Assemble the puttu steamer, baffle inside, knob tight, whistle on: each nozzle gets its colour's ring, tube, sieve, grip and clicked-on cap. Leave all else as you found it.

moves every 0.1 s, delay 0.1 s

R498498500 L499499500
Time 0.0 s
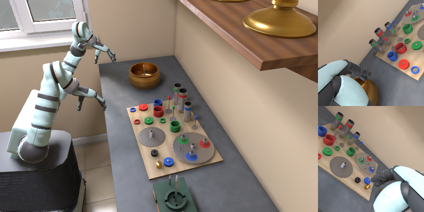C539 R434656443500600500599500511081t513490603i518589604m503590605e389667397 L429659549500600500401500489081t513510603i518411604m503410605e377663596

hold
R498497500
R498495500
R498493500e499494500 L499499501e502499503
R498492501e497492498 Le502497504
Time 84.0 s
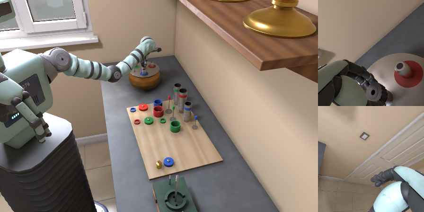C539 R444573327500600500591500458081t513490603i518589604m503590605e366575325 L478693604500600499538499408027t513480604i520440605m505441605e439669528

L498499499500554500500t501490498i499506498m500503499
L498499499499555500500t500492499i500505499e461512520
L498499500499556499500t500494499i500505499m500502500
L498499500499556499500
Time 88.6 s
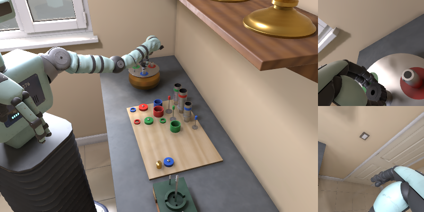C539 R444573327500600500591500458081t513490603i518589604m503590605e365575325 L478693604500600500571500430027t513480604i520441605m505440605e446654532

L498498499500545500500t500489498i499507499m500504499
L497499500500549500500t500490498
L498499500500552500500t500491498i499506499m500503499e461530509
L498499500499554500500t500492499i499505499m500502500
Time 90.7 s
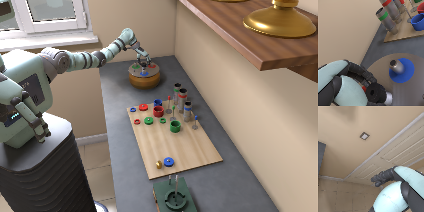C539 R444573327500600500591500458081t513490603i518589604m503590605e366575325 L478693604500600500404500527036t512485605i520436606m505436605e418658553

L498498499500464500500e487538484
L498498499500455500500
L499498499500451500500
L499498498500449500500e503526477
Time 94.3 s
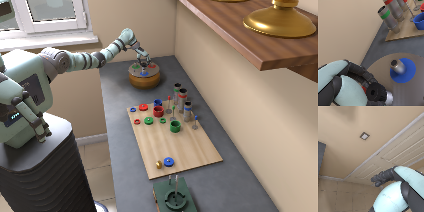C539 R444573327500600500591500458081t513490603i518589604m503590605e366575326 L478694605500600500404500526028t513481604i520440605m505440605e417658553

Lt501489498m500504499
Lt500494499i500504499m500502499
Lt500498500i500502500m500501500
Lt500501500i500499500m500499500
Lt500501500i500499500m500499500
Lt500502500i500498500m500498500
Lt500502500i500498500m500498500
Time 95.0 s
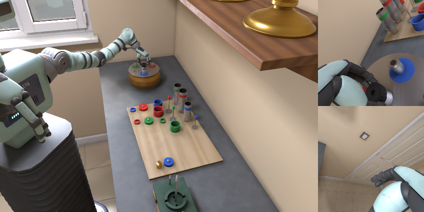C539 R444573327500600500591500458081t513490603i518589604m503590605e366575325 L478693604500600500404500527032t512483604i520438606m505438605e417658553

Lt500503500i500498500m500498500
Lt500502500i500498500
hold
L499498499
L499498499500497500500
L499499499500482500500
L498499500501465500500e487538484
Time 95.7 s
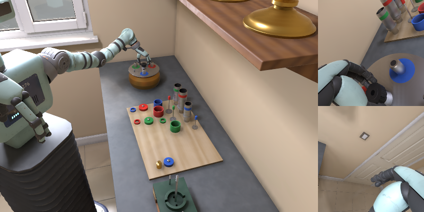C539 R444573327500600500591500458081t513490603i518589604m503590605e366575326 L478693604500600500403500525036t512485604i520436606m505436605e417658553

L498498499501455500500
L499498498500451500500
L499498499500448499500e502525478
L499498499500447499500
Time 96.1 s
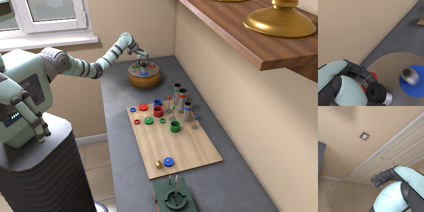C539 R443573327500600500591500458081t513490603i518589604m503590605e366575326 L478694604499600500407499463036t512485604i520436606m505436605e412674545

L500498499500446500500
L500498500500444500500
L499498499500444500500
L499498499500446501500
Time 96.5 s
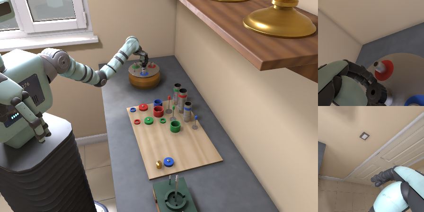C539 R444573327500600500591500458081t513490603i518589604m503590605e366575326 L478693604501600500465500406036t512485604i520436606m505436605e421679535

L499498500500447501500
L499498499500449501500
L499498499500453501500
L499498499500458501500t500497500i500505499m500503500
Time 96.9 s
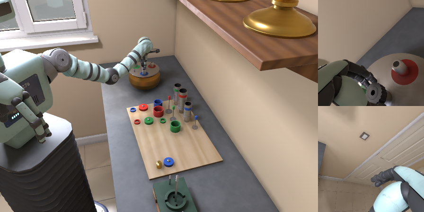C539 R444573327500600500591500458081t513490603i518589604m503590605e366575326 L478693604501600500544499410036t512485604i520436606m505436605e439668529

L498497499500475501500i499503500m500501500
L498497499500492501500t501491499i499505499m500504499
Lt500497500i500502500m500503500
Lt501493498i500504499m500503499
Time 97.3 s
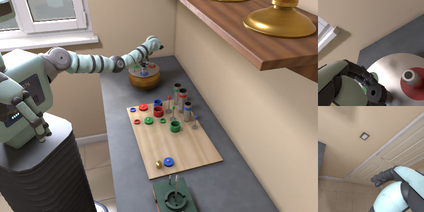C539 R444573327500600500591500458081t513490603i518589604m503590605e366575325 L478693604500600500575500434031t513482605i520439605m505438605e446654532

Lt501486497i499507499m500506499
L499498500500503500500t502480494i499510497m500508497
L498498500500518500500t501481495e490527493
L498498499500536499500i499510498m500508498
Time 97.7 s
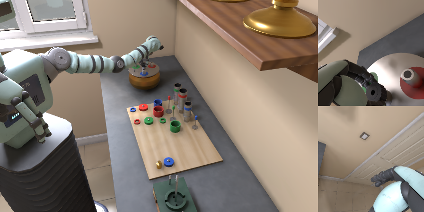C539 R444573327500600500591500458081t513490603i518589604m503590605e366575325 L478693604499600500572500430027t513480604i520441605m505441605e446654532

L498498499500546499500t501482495i499508498m500507498
L498498499500549500500t501484496
L498498500500552500500t501486496i499508498m500506498e460529510
L498499500500554500500t500488497i499507499m500505499
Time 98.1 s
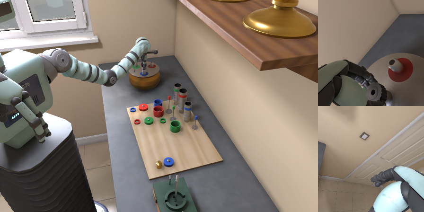C539 R443573327500600500591500458081t513490603i518589604m503590605e366575326 L478693604500600500510500401027t513480604i520441605m505441605e434673529

L498499499500555500500i499506499
L498499500499556500500t500489498
L498499500499556500500
L498499500499555499500
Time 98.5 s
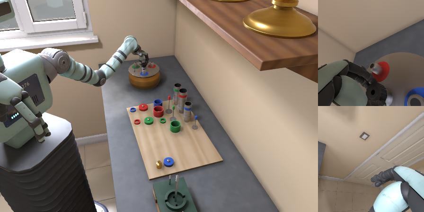C539 R443573327500600500591500458081t513490603i518589604m503590605e366575326 L478693604499600501432500426027t513480604i520440605m505440605e418679537

L499499500499553499500t499491498
L498499500499550499500i500506499m500504499
L498499500499547500500t499491498i500505499
L499498500499542500500t500494499i500504499m500503499
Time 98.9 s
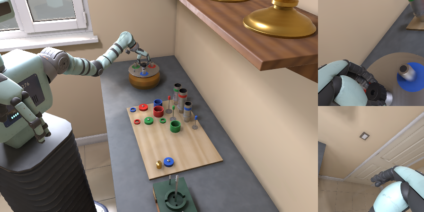C539 R443573327500600500591500458081t513490603i518589604m503590605e366575326 L478694604500600501400500496027t513480604i520440605m505440605e413670548

L499498499499526499500t500498500i499501500m500501500
Lt499500500i500499500m500499500
L498498499t500501500i500498500m500498500
Lt500501500i500498500m500498500
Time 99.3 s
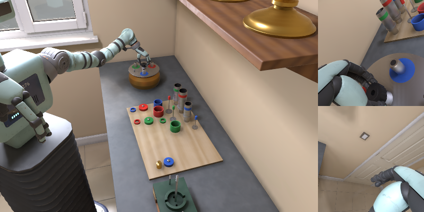C539 R444573327500600500591500458081t513490603i518589604m503590605e366575326 L478693604501600500404501527030t513482605i520439605m505439605e417658553

Lt500502500i500498500m500497500
Lt500502500i500498500
Lt500502500
L498498500500498500500
L498498500500484499500
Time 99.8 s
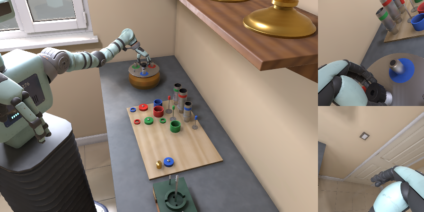C539 R444573327500600500591500458081t513490603i518589604m503590605e366575326 L478694604501600500404501527035t513484605i520437605m505436605e417658553

L498498499500467497500e486539484
L498498498500458497500
L498498498501454497500
L499499498501453498500e499529476
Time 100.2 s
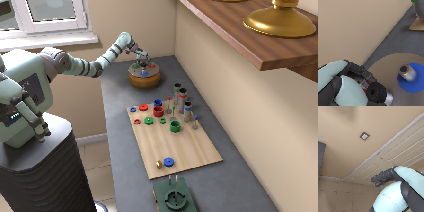C539 R443573327500600500591500458081t513490603i518589604m503590605e366575325 L478694604503600501403503476036t513485605i520437605m505436605e412671547

L500498499500452499500
L501498499499452501500
L500498499499453501500
L500498500498456501500
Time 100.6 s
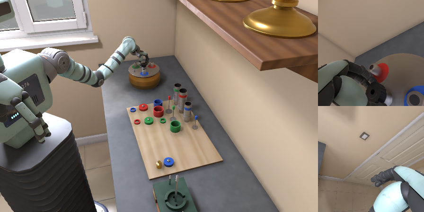C539 R444573327500600500591500458081t513490603i518589604m503590605e366575326 L478694604502600503443504418036t513485605i520437605m505436605e415680537

L500498500497461502500t500496500i500503500m501503500
L499497500498477502500i500505500m501505500
L498498499499492501500i500501500m500501500
Lt500491498i499504499m500504499
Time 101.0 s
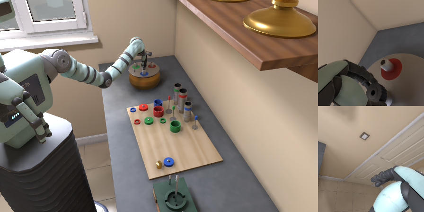C539 R444573327500600500591500458081t513490603i518589604m503590605e366575326 L478693604500600500486500401030t513482605i520439605m506439605e427678531

Lt501484496i499507499m499507498
Lt501480494i499510498m500510497
L499498500500503500500t501482495
L499498500500517500500
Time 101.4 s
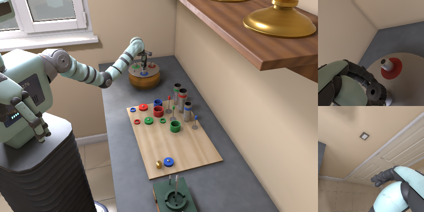C539 R443573327500600500591500458081t513490603i518589604m503590605e366575325 L478693604500600500485500401027t514479604i520440605m505440605e427678531

L498498500500533500500t500485496m500508498
L498498500500542500500t500487496i499507498m500507498
L498499500500546500500t499488498i499506499m500505499
L499499500500548499500t498490498i499505499
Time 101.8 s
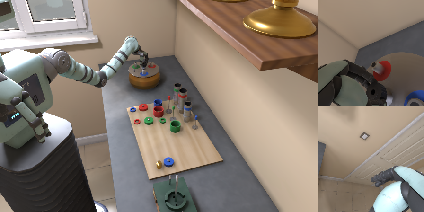C539 R443573327500600500591500458081t513490603i518589604m503590605e366575325 L478694604499600500439500420027t515480604i520440605m506440605e420679536

L499499499499549499500t496490498i500506499
L499499499499549500500t494491498i500506499m500503499
L499499500500548500500t492493498i500505499
L499498500499545499500t492494498i500504499m501503499
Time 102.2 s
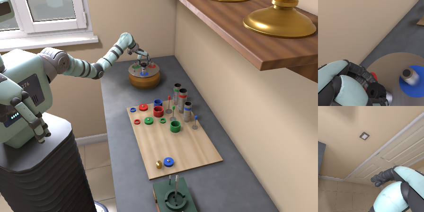C539 R443573327500600500591500458081t513490603i518589604m503590605e366575325 L478694604499600500402499481026t518479604i520440605m505440605e414672545

L498498500499540499500
L498497500500524499500
Lt490492498m500504499
L499498502500502500500t490490498i499504500m500505499
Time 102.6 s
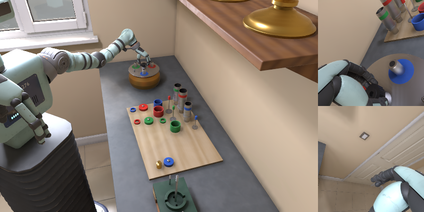C539 R444573327500600500591500458081t513490603i518589604m503590605e366575325 L478694604500600500404500527025t519479604i520442605m505440605e417659553

L499498502
Lt490492498
Lt493495499i500502499m500503499
Lt497499500i500501500m500501500
Lt500501500i500499500m500499500
Lt499501500i500499500m500499500
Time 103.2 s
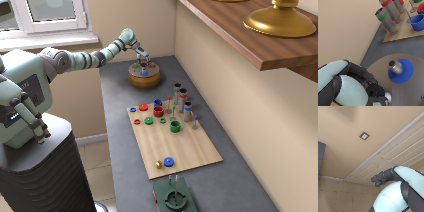C539 R443573327500600500591500458081t513490603i518589604m503590605e366575326 L478694604500600500404500527026t519478605i520441605m505439605e418658553

Lt498502500i500498500m500498500
Lt498503500i500498500m500498500
Lt499503500i500497500m500497500
Lm500499500
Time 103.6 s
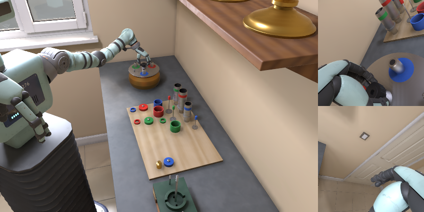C539 R444573327500600500591500458081t513490603i518589604m503590605e366575326 L478694605500600500404500528030t519481605i520438606m505437606e418657553

Lt498503500
Lt496502500
L498498499500497500500t495502500
L499497500498482500500
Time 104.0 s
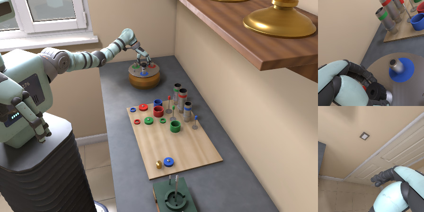C539 R444573327500600500591500458081t513490603i518589604m503590605e366575326 L478694604500600500404500528035t517484605i520436606m505436606e418658553

L499496500496466500500t497501500e491530488
L498497500492460500500e493529486
L497498501487459497500
L497499502483458493500
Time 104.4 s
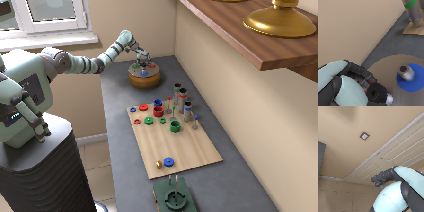C539 R443573327500600500591500458081t513490603i518589604m503590605e366575326 L478693604501600493401500485036t513485605i520436606m505436606e415668549

L496499502480459489500
L495500501478459483500e499524478
L494501500479460478500e501528470
L494501499484468478500e501526470
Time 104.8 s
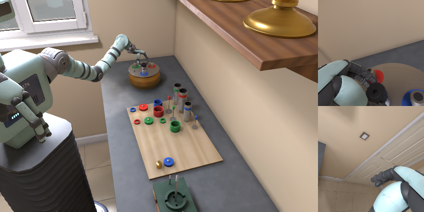C539 R444573327500600500591500458081t513490603i518589604m503590605e366575326 L478693605529592472429501429036t513485605i520436606m505436606e413677542

L495500498489476480500
L496501498491479481500
L496501498493481482500t500497500i500503500m500504500
L497500499496488489500t500495500i500506500m500506500
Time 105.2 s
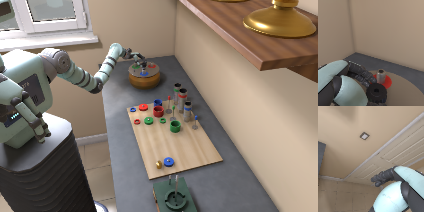C539 R444573327500600500591500458081t513490603i518589604m503590605e366575326 L477693605567570476465501406036t513485605i520436606m505436606e414687529

Lt500495500
Lt500495500i499500500m500500499
L499498499t500492498i499505499m500505498
Lt502475492i498513496m500513495
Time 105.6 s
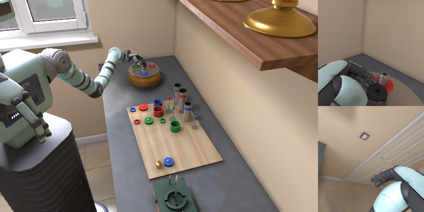C539 R444573327500600500591500458081t513490603i518589604m503590605e366575326 L477694605576562481476500403030t513482605i520439606m505439606e414689525

Lt504463483i498521493m499520492
Lt505461480i497523492m499521491
Lt505460480i497523492m499522491
hold
L498498500500501499500
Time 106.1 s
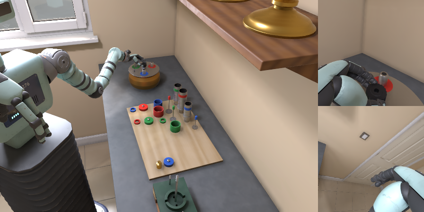C539 R444573327500600500591500458081t513490603i518589604m503590605e366575326 L477694604576563481475500403026t513479604i520441605m505440605e414690524

L498498501500509499500
L499498502500517500500
L499499502500521500500
L500499502499522500500e496480528
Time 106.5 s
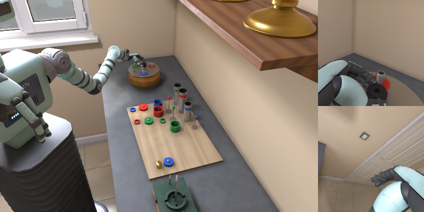C539 R444573327500600500591500458081t513490603i518589604m503590605e366575326 L477694605571563469459500409026t515480605i520441605m505442605e412687530

L500499501499522500500t502459479i498521493m499520492
L500499501500522500500
L500500501500522500500
L500500500499521501500t499467487i498516495m500514495
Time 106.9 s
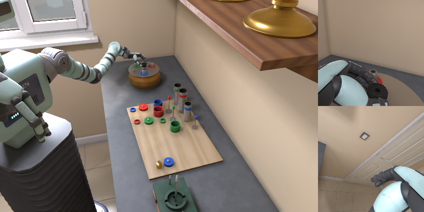C539 R443573327500600500591500458081t513490603i518589604m503590605e366575326 L477694605558562448432501426026t517481605i521442605m505443604e411678542

L500499499499513501500t499488497i499506499m500504499
L500499497t500501500i499500500m500499501
Lt499501500i500499500m500497501
Lt499501500i500498500m500497501
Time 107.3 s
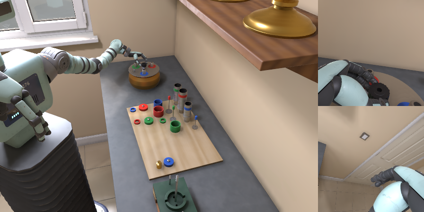C539 R443573327500600500591500458081t513490603i518589604m503590605e366575325 L477694606549562439422500437028t518482605i520440605m505443603e411667551

Lt499502500i500498500m500497501
Lt499506499i500496500m500494501
Lt498505499i500495500m501492501
Lt497502500m501492501
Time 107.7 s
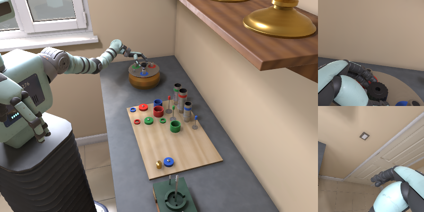C539 R443573327500600500591500458081t513490603i518589604m503590605e366575325 L477694605549562439422500438036t517486605i521436605m505437605e411667551

Lt497499500i499500500m500497501
L499498500500498500500i499502500m500502500
L498497499500486500500m500504500
L496496497500474500500t499499500e497547462
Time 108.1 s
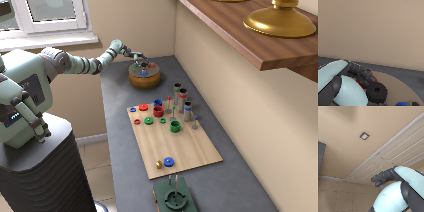C539 R444573327500600500591500458081t513490603i518589604m503590605e366575325 L477694605551562441425499434039t514486604i520435605m505434605e411668550

L496496495500468499500m500502500e500545455
L497496494500469499500t499498500i500503500m500503500e503534458
L498497496501481499500t500495500i500505500m500505500
Lm500505500
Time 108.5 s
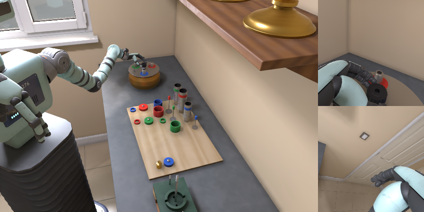C539 R443573327500600500591500458081t513490603i518589604m503590605e366575325 L477693604571562468459500409035t513485605i520437605m506437605e411686533

L499499500t500496500i500499500m500499500
Lt500496500i500499500m500499500
Lt500492498i500505499m500505498
Lt502476492i499514497m499514496
